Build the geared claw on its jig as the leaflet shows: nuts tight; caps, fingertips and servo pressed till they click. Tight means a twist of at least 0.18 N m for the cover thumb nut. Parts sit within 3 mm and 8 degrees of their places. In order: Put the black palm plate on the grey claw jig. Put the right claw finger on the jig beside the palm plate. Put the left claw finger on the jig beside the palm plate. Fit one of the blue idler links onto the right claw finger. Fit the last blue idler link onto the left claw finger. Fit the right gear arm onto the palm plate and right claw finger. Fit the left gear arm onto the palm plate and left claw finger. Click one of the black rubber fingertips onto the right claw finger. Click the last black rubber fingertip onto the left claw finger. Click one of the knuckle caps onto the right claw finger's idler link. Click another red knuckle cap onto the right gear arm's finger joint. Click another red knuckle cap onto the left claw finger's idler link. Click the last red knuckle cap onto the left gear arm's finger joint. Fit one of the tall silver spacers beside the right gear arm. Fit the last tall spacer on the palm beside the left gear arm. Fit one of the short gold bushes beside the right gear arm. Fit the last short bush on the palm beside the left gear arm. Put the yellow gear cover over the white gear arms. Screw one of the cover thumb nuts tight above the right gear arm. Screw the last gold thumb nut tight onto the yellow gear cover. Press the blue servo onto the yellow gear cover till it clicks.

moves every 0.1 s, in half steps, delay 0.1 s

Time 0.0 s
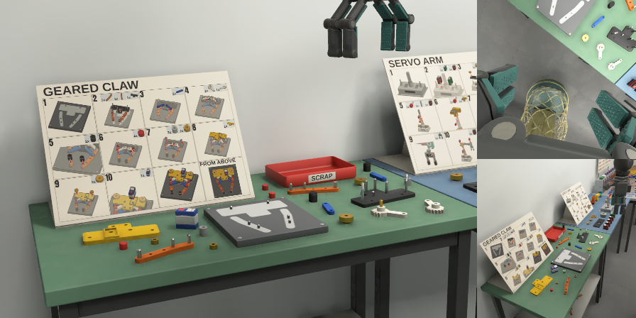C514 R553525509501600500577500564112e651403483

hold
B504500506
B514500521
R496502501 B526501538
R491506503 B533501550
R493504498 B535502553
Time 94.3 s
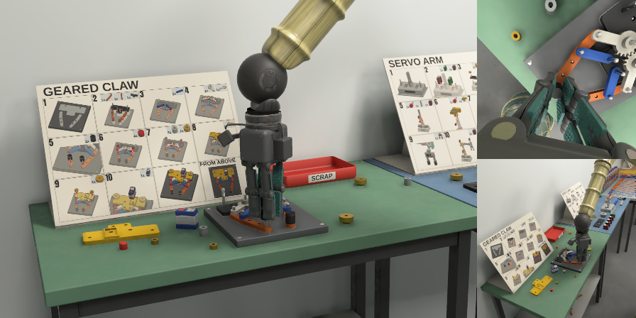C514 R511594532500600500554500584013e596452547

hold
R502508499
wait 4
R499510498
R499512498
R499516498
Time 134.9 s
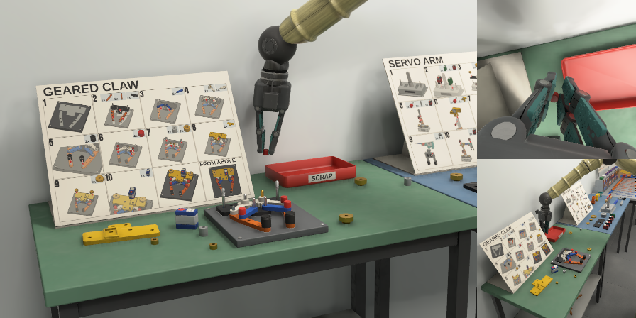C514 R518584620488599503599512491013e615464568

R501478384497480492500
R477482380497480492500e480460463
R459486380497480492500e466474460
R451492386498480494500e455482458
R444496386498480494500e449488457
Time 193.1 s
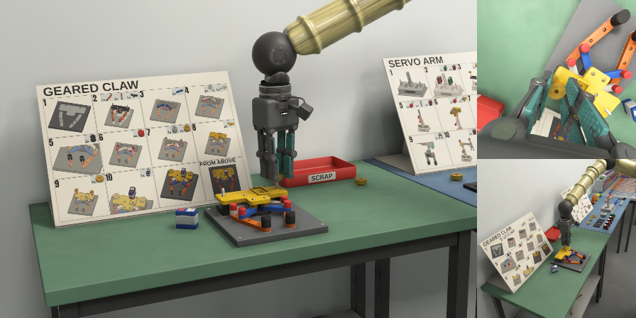C514 R519587571501600500417500445024e628480581

R500510500
R500510500
R502510499
R502508499
R499508498
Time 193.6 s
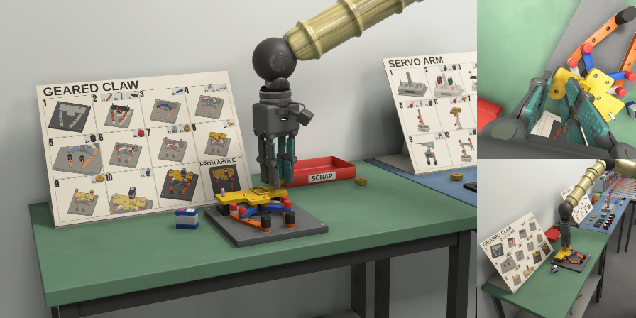C514 R519590571501600500417500445024e627481581

R499510498
R500512500
R500500500
hold
hold
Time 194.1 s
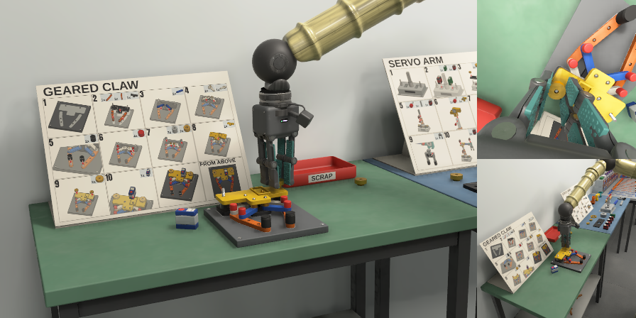C514 R519591571501600500417501445023e626481581

hold
hold
hold
R502500499500544500500
R502500499500590500500e489478488
R499500498500606500500
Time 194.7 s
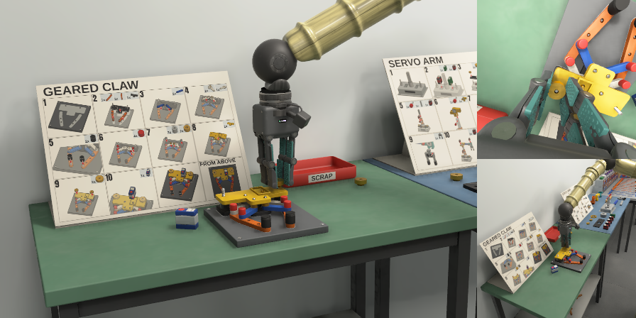C514 R519591571500600500403500475023e625479579

R499500498500606500500e484474484
R500500500500606500500
R500500500500606500500e486472483
R500500500500606500500
R500500500500606500500
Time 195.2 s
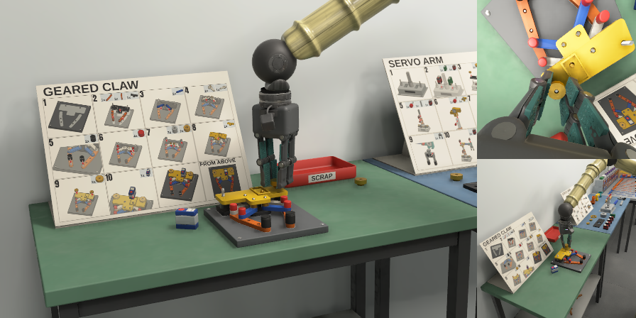C514 R519591571501600500420500561023e622473575

R500500500500606500500e478468474
R500500500500606500500
R500500500500606500500e475468471
R500500500500606500500
R499500498500606500500e471466464
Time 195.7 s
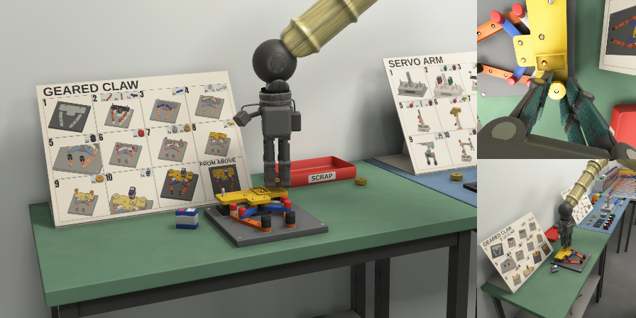C514 R519591571500600500509500600023e616463568

R499500498500606500500
R500502500500606500500e466466458
R500502500500604500500
R500502500500606500500e464470454
R500502500500606500500
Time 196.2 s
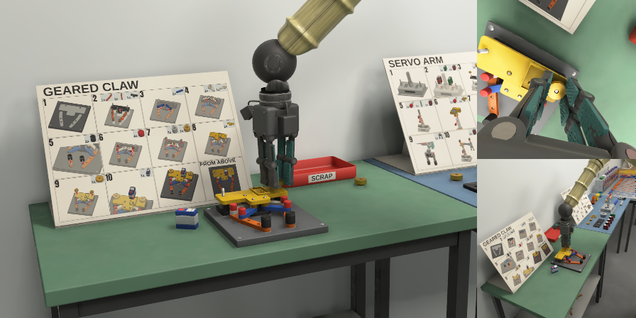C514 R519591571500600500589500546023e608454557

R500502500500606500500
R500502500502604499500e458478446
R500502500502606499500
R500502500500606500500
R500502500500604500500
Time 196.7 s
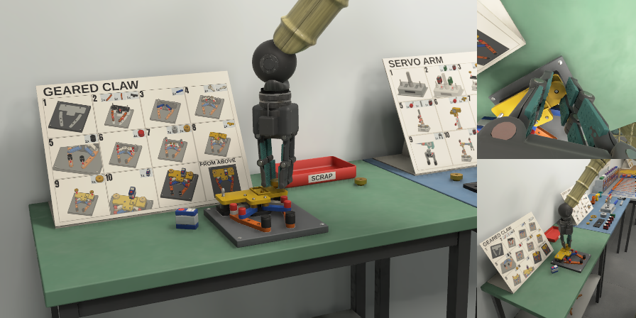C514 R519591571501600500586499449023e597447543

R500502500500606500500e458490442
R500502500502606499500
R500502500502596499500e460498445
R499502498502560499500
R500502500500522500500
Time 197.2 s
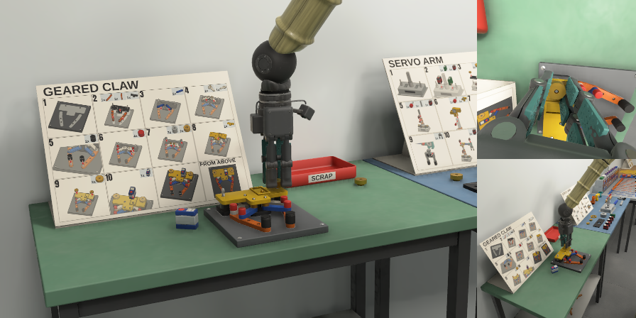C514 R519591571501600500510500400023e586444527

hold
hold
hold
R500502500500498500511
hold
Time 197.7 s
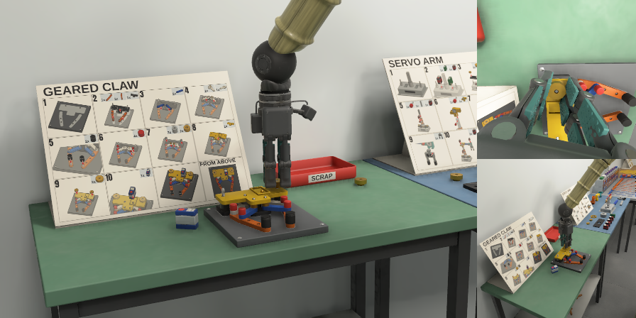C514 R519591571501600500505500400023e585444525

hold
hold
R501500497500492500500
R501500497500456500500
R500500500500416500500
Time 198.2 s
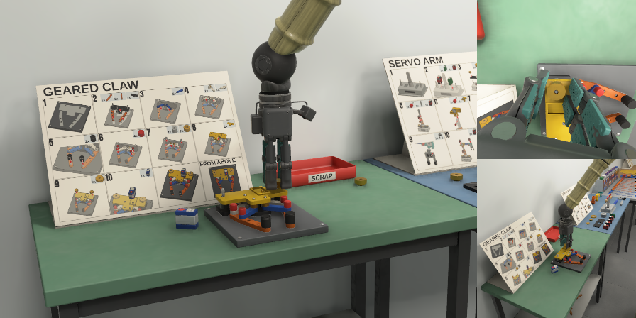C514 R519591571501600500512500401034e585444526

R500498500500398500500e541506559
R500498500500394500500
R500500500500394500500
R499500498499394498500e542520561
R499500498499396498500
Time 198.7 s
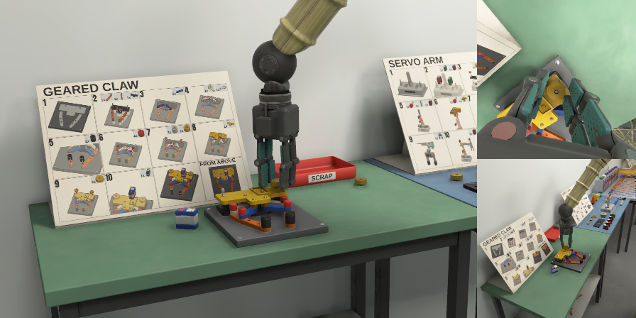C514 R519591571501600500589499454034e595446540

R501500502500396500500e543526560
R500500500500394500500
R502498499500394500500
R499500498498396501500e539532551
R499500498497396499500
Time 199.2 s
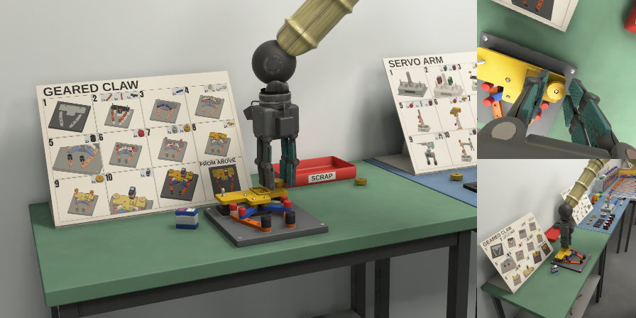C514 R519591571501600500586499551034e606452555

R501500502500394500500e534538547
R500500500500394500500
R501500497500396500500e529538539
R499500498500396500500
R500500500500394500500e527536532
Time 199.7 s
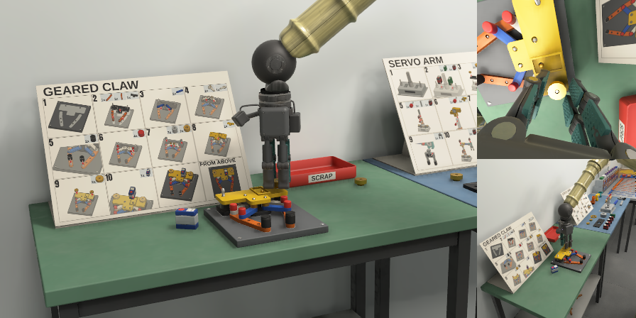C514 R519591571501600500503500600034e615462567

R500500500500394500500
R500500500500394500500e524536527
R501500497500394500500
R502500499500394500500e519534524
R499500498500396500500
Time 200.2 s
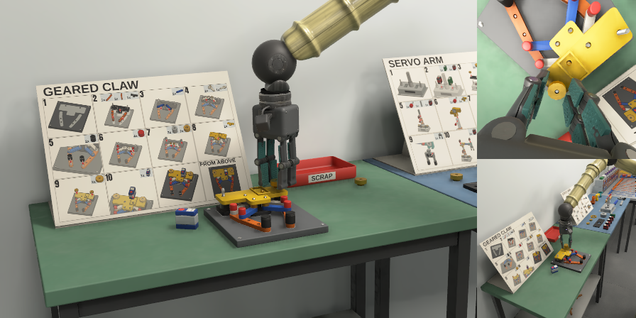C514 R519591571501600500417501556034e622472575

R500500500500396500500e515532519
R500500500500394500500
R500500500500394500500e513528515
R499500498500402500500
R501500497499438498500
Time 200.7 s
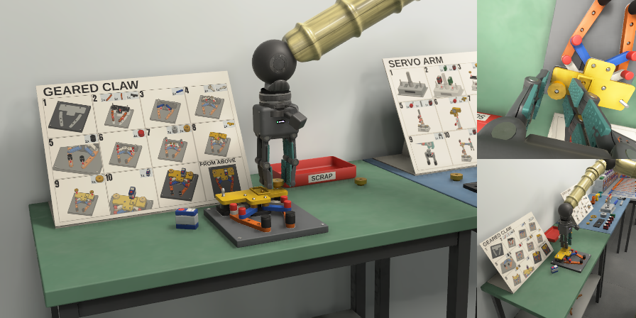C514 R519591571501600500408501461034e626480580

hold
R500500500
R500500500500500500466
hold
hold
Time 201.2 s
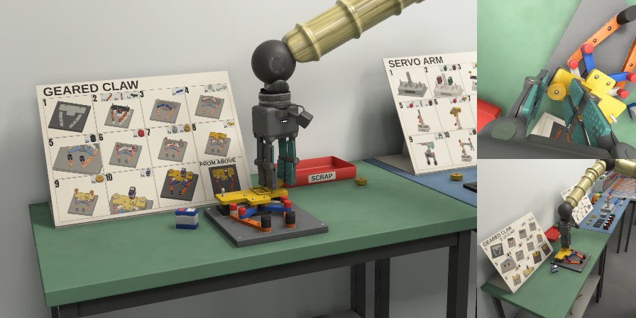C514 R519591571501600500417501445030e626481580

hold
R500500500500508500500
R500500500500546500500e499496498
R500500500500584500500
R500500500500602500500e488474486
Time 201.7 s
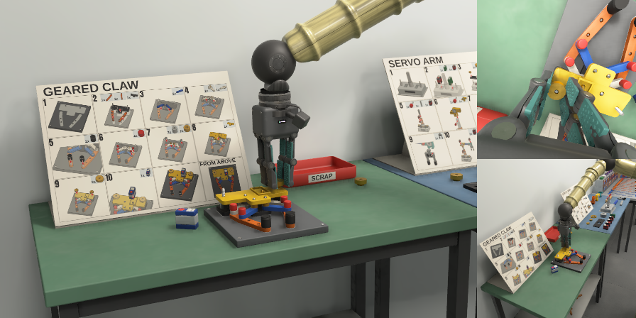C514 R519591571501600499406501466024e626481580

R500500500502606499500e487472485
R500500500502606499500
R500500500500606500500e485468481
R499500498500606500500
R502500499502606499500e481468476
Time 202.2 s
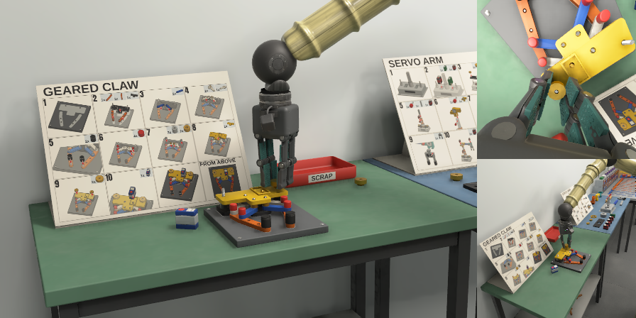C514 R519591571501600499421501561024e622473576

R500500500502606499500
R500500500500606500500e478468474
R499500498500606500500
R499500498500606500500e474466469
R499500498500604500500
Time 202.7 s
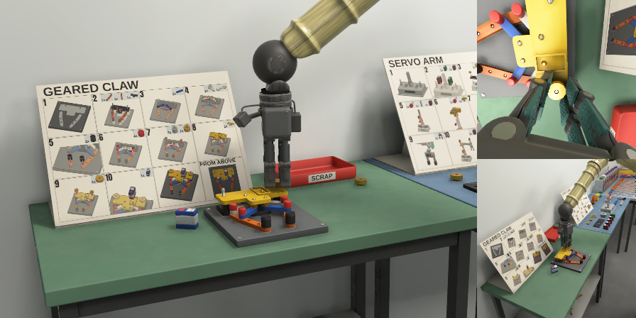C514 R519591571500600500509500600023e617464569

R500500500499606498500e470466463
R500500500499606498500
R500500500502606499500e468468457
R500500500502606499500
R500500500500606500500
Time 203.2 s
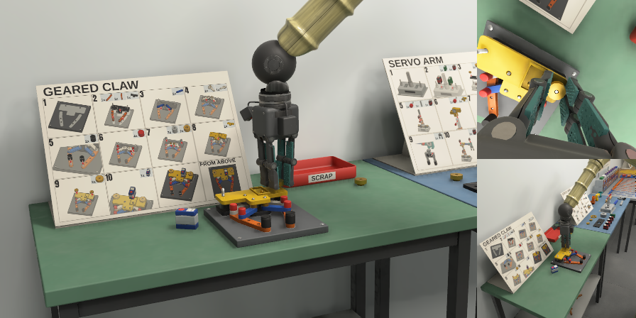C514 R519591571501600500589500545023e609455558

R500502500500606500500e460470448
R500502500502606499500
R500502500502606499500e459478443
R500502500500604500500
R500502500500606500500
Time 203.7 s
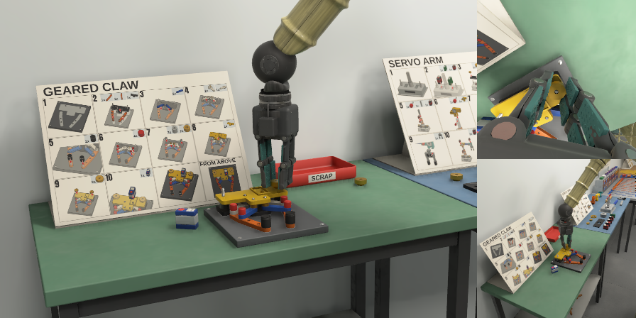C514 R519591571501600500586499449023e598447544

R500502500502606499500e454486439
R499502498502606499500
R500502500502598499500
R500502500502560499500
hold
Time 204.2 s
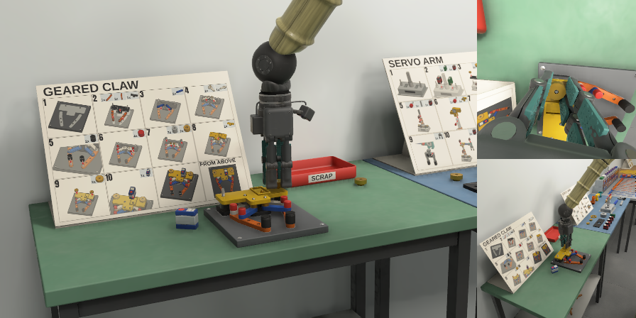C514 R519591571501600500509500400023e587444528

R500502500500502500500
hold
hold
R500502500500498500511
hold
hold
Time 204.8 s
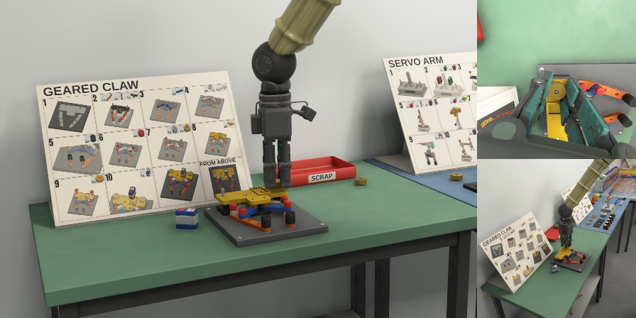C514 R519591571501600500505500400025e585444526

hold
R499498498500492500500
R499498498500456500500e522502529
R500500500500416500500
R503500501500398500500
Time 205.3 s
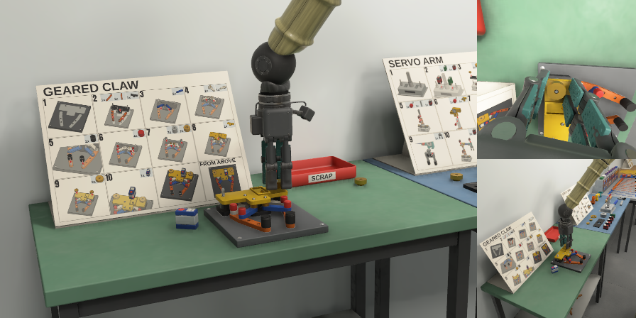C514 R518591571501600500520500402034e587444529

R500498500500394500500e543510560
R499498498500394500500
R500500500500394500500
R502502499499394498500e542526561
R502500499499394498500
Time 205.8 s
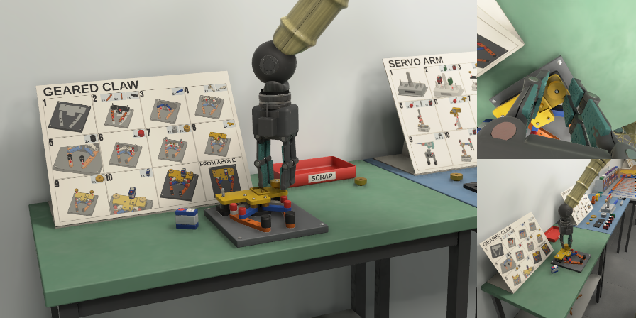C514 R519591571501600500596499473034e600449548

R500498500500394500500
R499500498498396501500e539532553
R499500498500396500500
R501500502500394500500e537536547
R500500500500396500500
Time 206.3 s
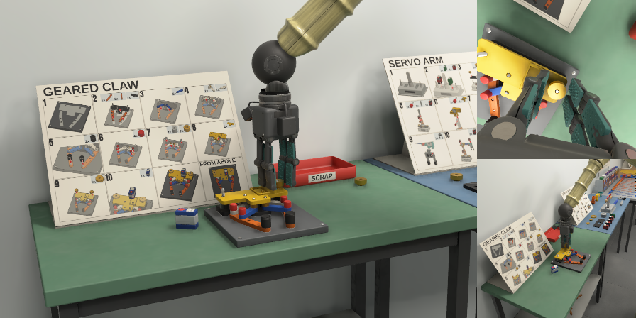C514 R519591571501600500581499559034e609455559

R500498500500396500500e532538543
R499498498500394500500
R499500498500394500500
R500502500500396500500e523538530
R499500498500394500500
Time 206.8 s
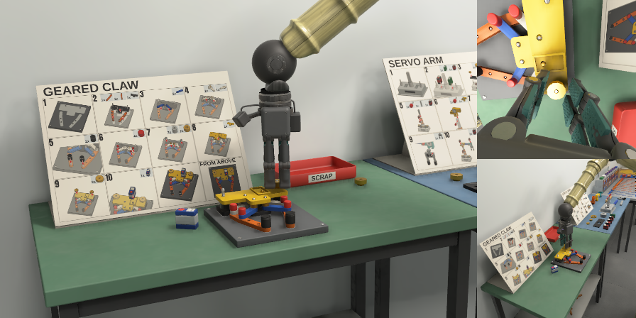C514 R519591571501600500493500600034e617465569

R502500499500394500500e524536527
R502498499500394500500
R500500500499396498500e517534522
R499500498500396500500
R500500500500394500500e515532519
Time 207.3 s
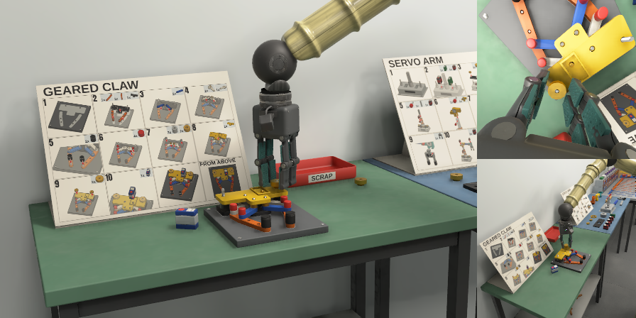C514 R519591571501600500412501548034e623474576

R499498498500394500500
R500500500500394500500e513528515
R500500500500402500500
R499500498500438500500
hold
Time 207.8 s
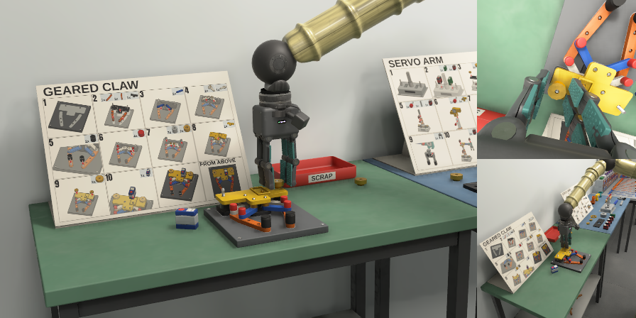C514 R519591571501600500414501448034e626482581

hold
R502498499500500500466
hold
R500500500
hold
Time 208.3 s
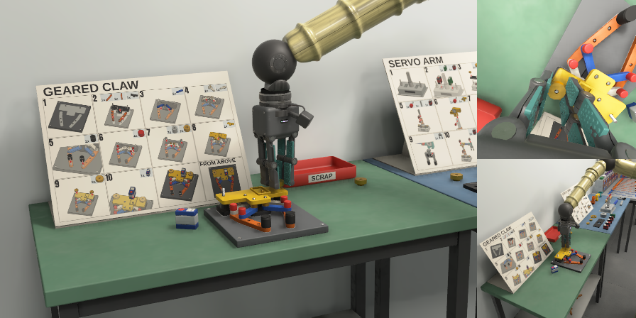C514 R519591571501600500417501445023e626482581

R500500500500508500500
R500500500500546500500e499496498
R500500500500584500500
R500500500500602500500e489478488
R500500500500606500500
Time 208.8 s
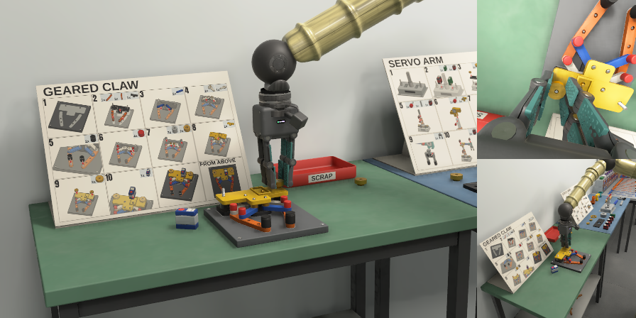C514 R519591571501600500403501475023e626480580

R500500500500606500500e486472483
R500500500500606500500
R502500499500606500500e485470481
R502500499502606499500
R500502500502606499500e479468476
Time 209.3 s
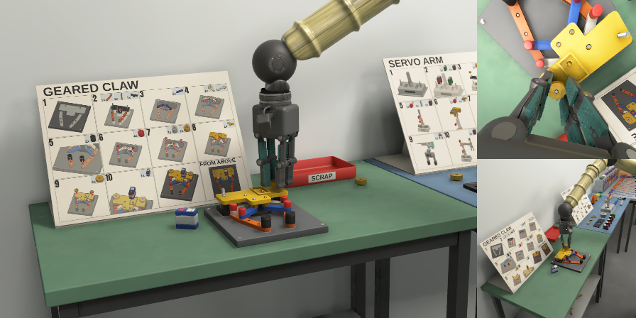C514 R519591571500600499427501569023e622472575

R500502500502604499500
R500502500500606500500e476466473
R500502500500606500500
R500502500502606499500e472466466
R500502500501606497500
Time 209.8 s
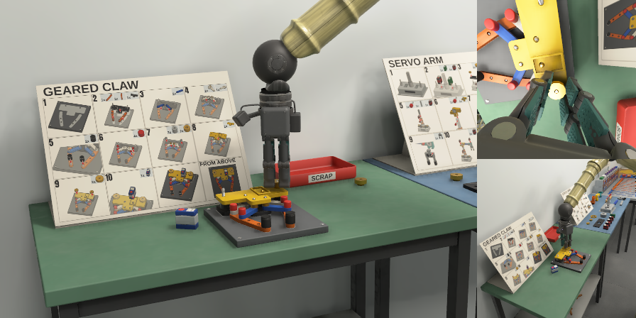C514 R519591571500600500519500598023e616463568

R500502500500606500500
R499502498500606500500e465466456
R499502498502604499500
R500502500502606499500e461468449
R500502500502606499500
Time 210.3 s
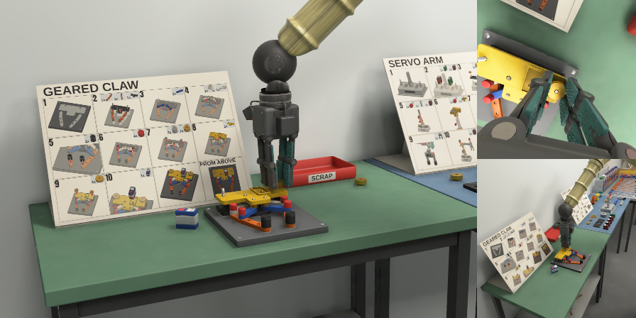C514 R519591571500600500593500537023e607454557

R500502500500606500500
R500502500500606500500e457478444
R500502500502606499500
R500502500502604499500e455484441
R499502498500604500500
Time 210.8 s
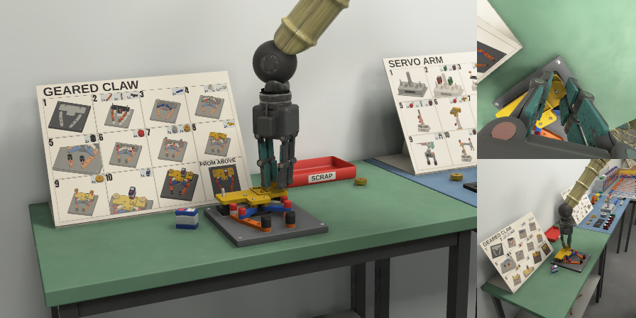C514 R519591571500600500580500440023e597446542

R500502500500606500500
R500502500502598499500e459494443
R499502498502562499500
hold
R500502500500502500500
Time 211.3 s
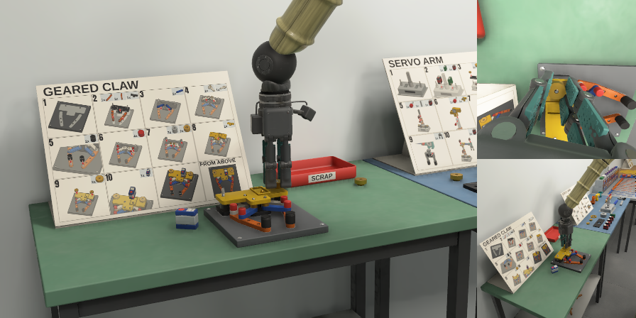C514 R519591571501600500507500400023e587444529

hold
R500500500500500500500
hold
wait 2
R499500498500498500511
hold
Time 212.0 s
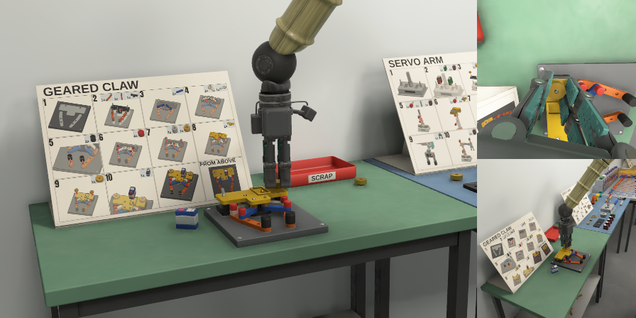C514 R519591571501600500505500400023e587444528

R500500500500500500500
hold
R500500500500496500500
R499500498500462500500
R500500500500420500500
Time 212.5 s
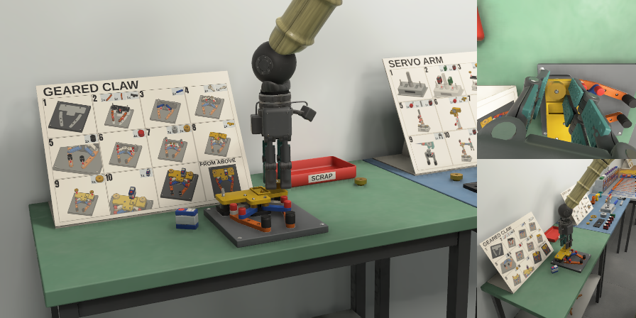C514 R519591571501600500510500401034e587444528

R502500499500400500500e541510559
R502500499500396500500
R500500500499394498500
R499500498499394498500e542522561
R499500498500396500500
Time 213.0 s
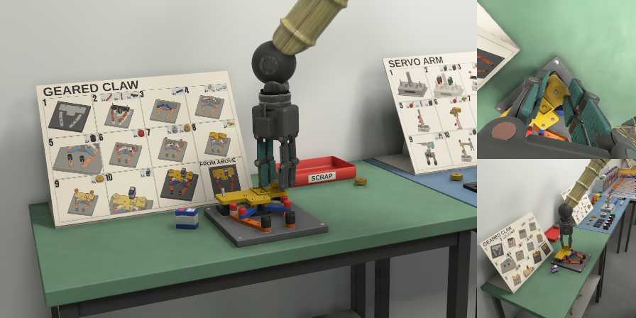C514 R519591571501600500587499451034e596447542

R501500502498396501500e544526557
R500498500500394500500
R500500500500394500500e540534552
R499500498500394500500
R500500500500394500500
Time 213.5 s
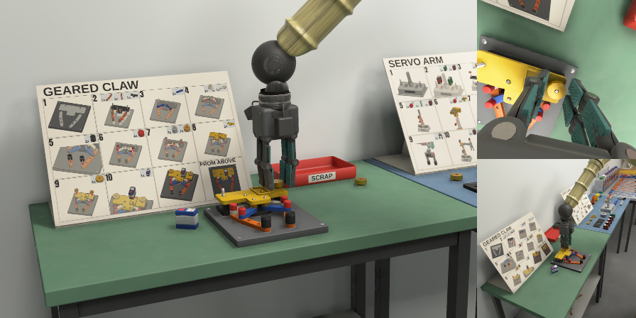C514 R519591571501600500588499548034e608454557

R502500499500396500500e533536545
R501498497499396498500
R500500500499396498500e529540539
R498500501500396500500
R500500500498394501500
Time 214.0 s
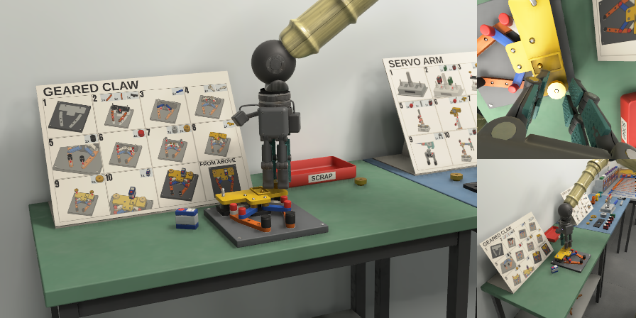C514 R519591571501600500508500600034e616464568

R501498497498394501500e525536529
R502500499500394500500
R500500500500394500500e519534524
R499500498500394500500
R499500498500394500500e515532519
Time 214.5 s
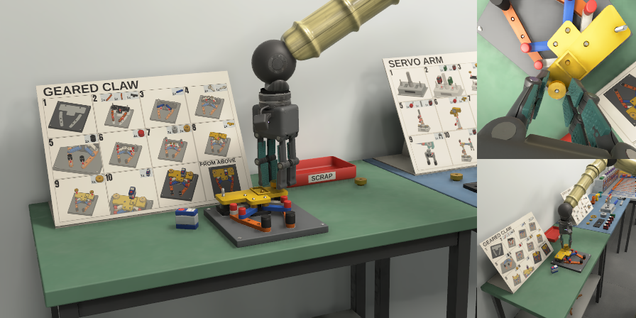C514 R519591571501600500420501559034e622473576

R500500500500396500500
R500500500500394500500e516528516
R500500500500394500500
R502500499500398500500e512526514
R499498498498430501500
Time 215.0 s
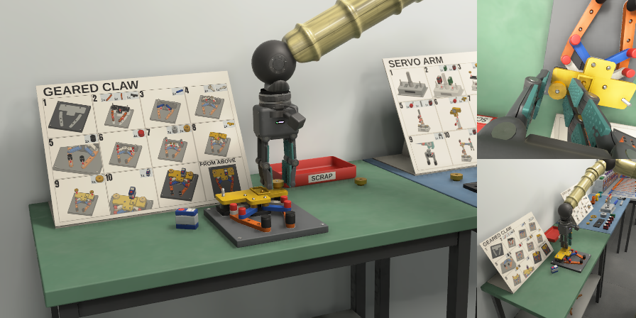C514 R519591571501600500407501464034e626481580

R499500498500472500500
R500500500
R499500498500500500466
hold
hold
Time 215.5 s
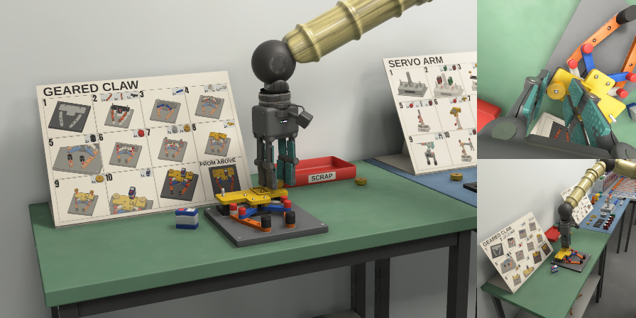C514 R519591571501600500417501445028e627483581

hold
R502500499500504500500
R502500499500536500500
R500500500500578500500e494484492
R500500500500602500500
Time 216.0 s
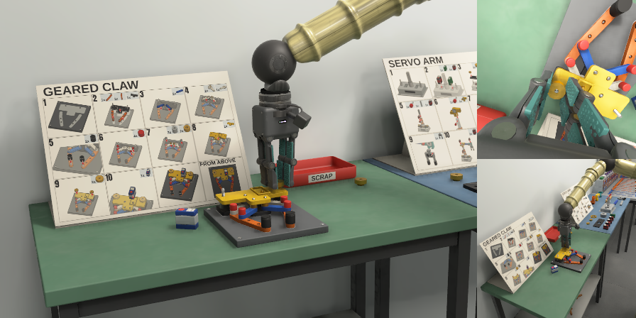C514 R519591571501600500408501462024e626482581

R500500500500606500500e488474486
R500500500500606500500
R500500500502606499500e486472483
R500500500502606499500
R500500500500606500500e482470481
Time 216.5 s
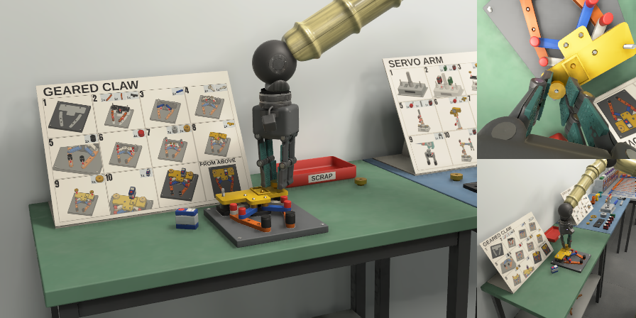C514 R519591571501600500418501557024e623475577

R500500500500606500500
R500500500500606500500e479468476
R499500498502606499500
R500500500501606497500e474466469
R500500500500606500500
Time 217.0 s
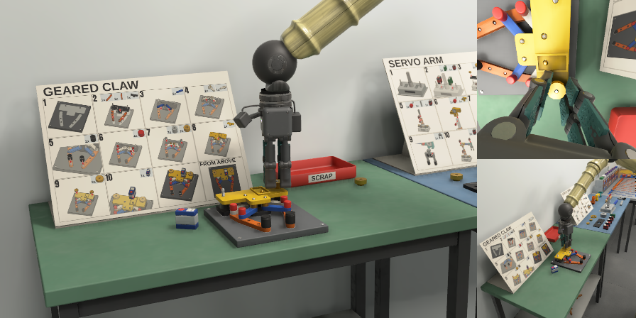C514 R519591571501600500505500600024e618466570

R500500500500606500500e475466466
R500500500500606500500
R499500498500606500500e467466459
R499500498502606499500
R500500500502606499500e464468454
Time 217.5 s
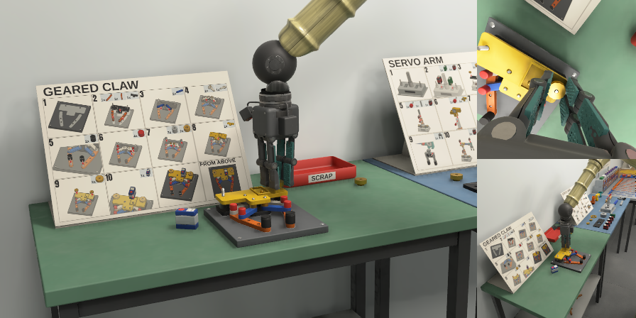C514 R519591571500600500587500549023e611457561

R500500500500606500500
R500500500500604500500
R500500500500606500500e457474444
R500500500502606499500
R500502500502606499500e458480442
